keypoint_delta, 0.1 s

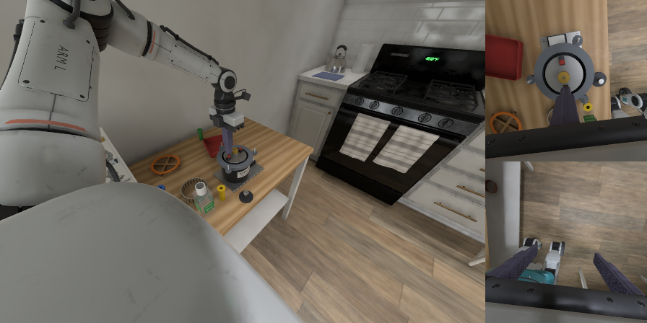R 315 208 -55, 0 100 0, 71 0 -71, 128. L -56 395 508, 0 100 1, 71 1 -71, 0. Base. Head 45 42. Camera 563, 0 67 74, 100 0 0

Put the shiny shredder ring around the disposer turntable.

R500500500 L491478494530500474470500526 B500500500
